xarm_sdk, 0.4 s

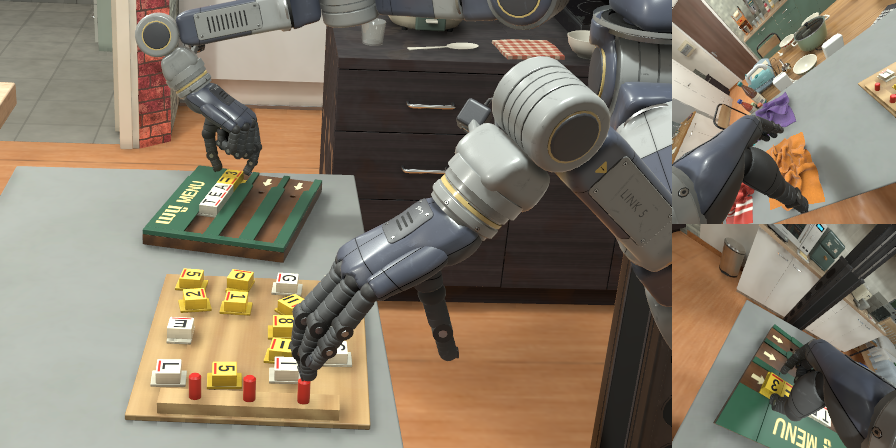R 492 -351 52, -1 1 -100, -94 34 2, 20, tips 16 22 124, 15 72 126, 6 44 67, -10 43 59, -22 41 51. L 428 548 248, 0 0 -100, -100 0 0, 96, tips 15 12 123, 21 -106 124, 4 -106 125, -13 -107 122, -28 -104 102. Base. Camera 596 1319 716, -15 -90 -41, -99 14 5
right.set_servo_cartesian([492.1, -351.2, 52.2, 179.1, 0.1, -109.8])
right.set_gripper_position(180)
right.move_thumb(15.6, 22.5, 124.0)
right.move_index(15.4, 71.9, 125.5)
right.move_middle(6.1, 43.8, 67.3)
right.move_ring(-10.2, 42.6, 58.7)
right.move_little(-22.2, 40.8, 51.5)
left.set_servo_cartesian([428.4, 548.4, 248.5, 179.9, 0.0, -90.0])
left.set_gripper_position(850)
left.move_thumb(15.1, 12.0, 123.1)
left.move_index(21.1, -105.7, 124.2)
left.move_middle(4.0, -106.2, 125.3)
left.move_ring(-12.5, -106.9, 121.5)
left.move_little(-28.1, -104.4, 102.2)
base.move(0.0, 0.0, 0.0)

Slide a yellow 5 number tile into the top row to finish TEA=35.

right.set_servo_cartesian([495.7, -295.4, 80.2, 179.2, 0.0, -126.0])
right.set_gripper_position(189)
right.move_thumb(15.6, 21.5, 124.0)
right.move_index(15.4, 72.0, 125.5)
right.move_middle(6.1, 43.6, 72.4)
right.move_ring(-10.2, 40.2, 65.2)
right.move_little(-20.6, 37.9, 57.9)
left.set_servo_cartesian([428.2, 548.4, 248.6, 179.9, -0.1, -90.0])
base.move(-0.1, -0.1, 0.0)
